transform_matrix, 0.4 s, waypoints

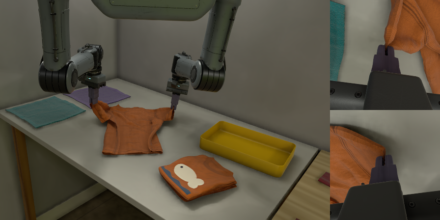R 369 -198 64, 0 12 -99, -31 -95 -11, 3. L 387 157 95, 1 2 -100, -68 -73 -2, 2. Base. Camera -877 160 612, 89 -23 -40, -22 -97 6
right matrix: 0.952 -0.305 0.004 0.369 -0.304 -0.946 0.117 -0.198 -0.032 -0.112 -0.993 0.064; gripper: 0.003
left matrix: 0.734 -0.679 0.014 0.387 -0.679 -0.734 0.018 0.157 -0.002 -0.023 -1.000 0.095; gripper: 0.002
base: 0.000 0.000 0.000

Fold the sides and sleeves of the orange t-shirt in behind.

right matrix: 0.976 -0.217 0.010 0.381 -0.216 -0.966 0.139 -0.208 -0.021 -0.138 -0.990 0.064; gripper: 0.000
left matrix: 0.613 -0.790 -0.003 0.405 -0.788 -0.612 -0.064 0.181 0.049 0.042 -0.998 0.096; gripper: 0.005
